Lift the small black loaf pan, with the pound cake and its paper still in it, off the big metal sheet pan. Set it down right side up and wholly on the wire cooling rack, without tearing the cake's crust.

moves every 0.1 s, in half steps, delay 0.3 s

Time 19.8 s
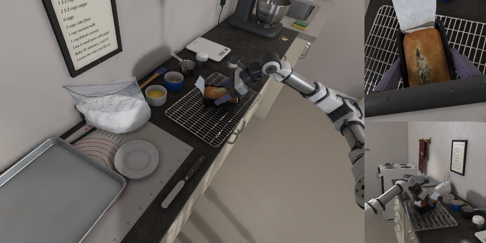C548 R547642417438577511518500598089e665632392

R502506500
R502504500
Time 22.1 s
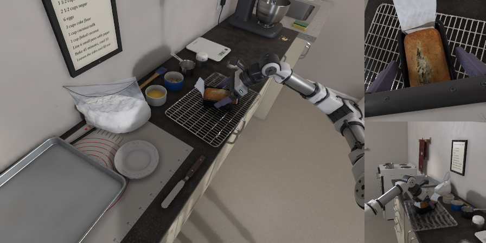C548 R548642417438577511518500598110e666632392

R554420492
R556422491
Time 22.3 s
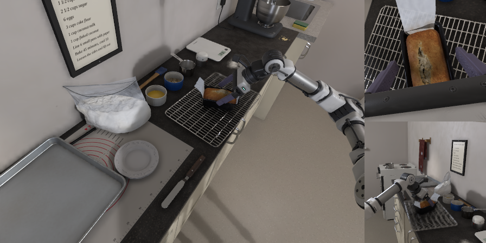C548 R549639417438577511518500598110e667630392

R552432490
R544446491
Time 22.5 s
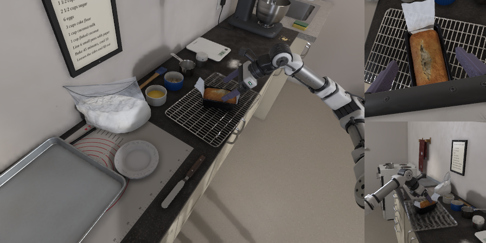C548 R554630416437577511518500598110e669626392

R531464495
R521476497
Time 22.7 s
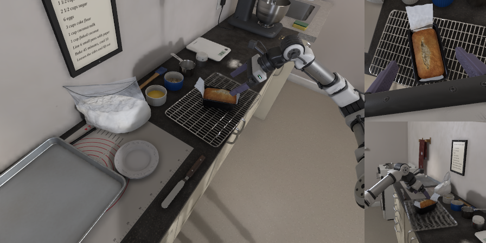C548 R558624415437577511518500598110e673623391

R511488498
hold
